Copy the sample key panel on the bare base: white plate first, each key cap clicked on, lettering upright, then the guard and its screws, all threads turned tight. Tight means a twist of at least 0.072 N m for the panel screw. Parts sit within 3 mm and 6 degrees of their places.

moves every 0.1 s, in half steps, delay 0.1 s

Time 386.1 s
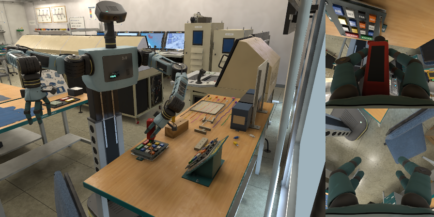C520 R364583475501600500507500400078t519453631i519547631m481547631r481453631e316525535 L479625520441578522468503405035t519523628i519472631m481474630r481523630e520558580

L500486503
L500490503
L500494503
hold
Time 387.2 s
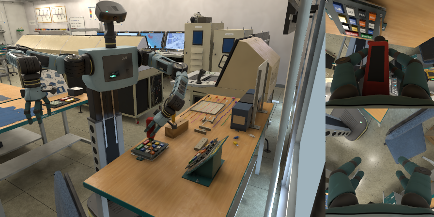C520 R364583475501600500507500400078t519453631i519547631m481547631r481453631e316525536 L479623520441578522468502405035t519523628i519472631m481474630r481523630e521557581

hold
L491482508
L478470515503502500500
L451470532503504500500
L423482549500506500500
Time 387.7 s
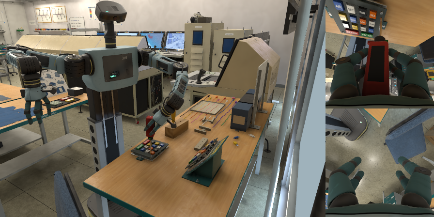C520 R364583475501600500507500400078t519453631i519547631m481547631r481453631e316525536 L477621521441578522468503405035t519523628i519472631m481474630r481523630e522556582

L403492563500506500500
L398494567500506500500
L413496559
L432496547500504503500
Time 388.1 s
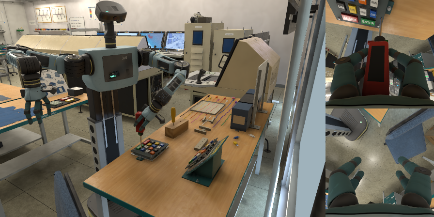C520 R364583475501600500507500400078t519453631i519547631m481547631r481453631e316525536 L462619530443578524465503406035t519523628i519472631m481474630r481523630e524555584

L458496528
hold
hold
hold
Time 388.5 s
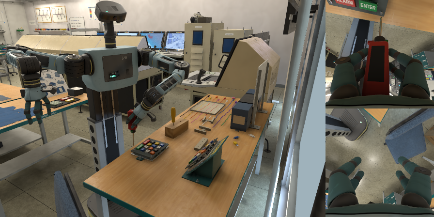C520 R364583475501600500507500400078t519453631i519547631m481547631r481453631e316525535 L452619536442578525463503407035t519523628i519472631m481474630r481523630e524556585

hold
L500508503
L500518503
L500522503
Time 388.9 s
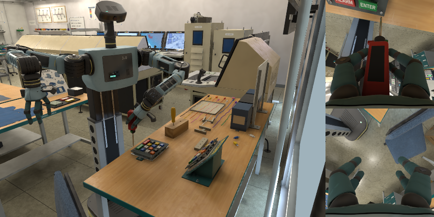C520 R364583475501600500507500400078t519453631i519547631m481547631r481453631e316525535 L452620536442577525463503407035t519523628i519472631m481474630r481523630e524556585

L500520503
L501516504
L501512504
L500510503
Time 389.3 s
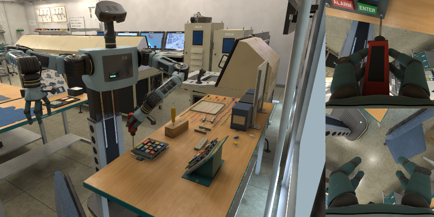C520 R364583475501600500507500400078t519453631i519547631m481547631r481453631e316525535 L452624536442577526463503407035t519523628i519472631m481474630r481523630e523558585

L500510503499500499500
L500512503
L500516503
hold
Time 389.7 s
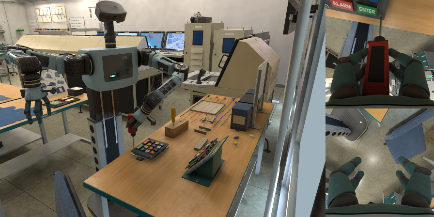C520 R364583475501600500507500400078t519453631i519547631m481547631r481453631e316525535 L452624536442578525463503407035t519523628i519472631m481474630r481523630e523558584

L501516504
L501516504
hold
hold
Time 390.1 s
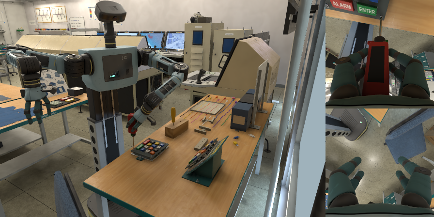C520 R363583475501600500507500400078t519453631i519547631m481547631r481453631e316525535 L452625536442578525463503407035t519523628i519472631m481474630r481523630e523559584

L500516503
hold
hold
L500516506
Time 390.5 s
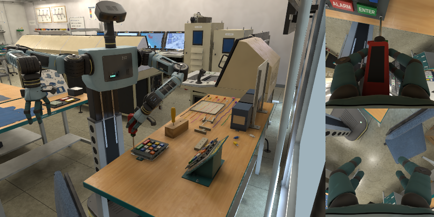C520 R363583475501600500507500400078t519453631i519547631m481547631r481453631e316525535 L452625536442578525463503407035t519523628i519472631m481474630r481523630e522559584

L500516506
hold
L501516504
hold
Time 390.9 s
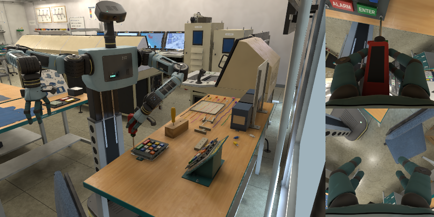C520 R363583475501600500507500400078t519453631i519547631m481547631r481453631e316525535 L452625536442578525463503407035t519523628i519472631m481474630r481523630e522559584

L500516503
hold
L498516504
L500516506
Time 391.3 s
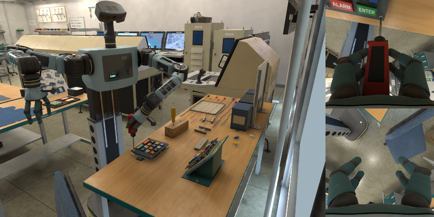C520 R363583475501600500507500400078t519453631i519547631m481547631r481453631e316525535 L452625536442578525463503407035t519523628i519472631m481474630r481523630e522559584

hold
L501516504
hold
hold
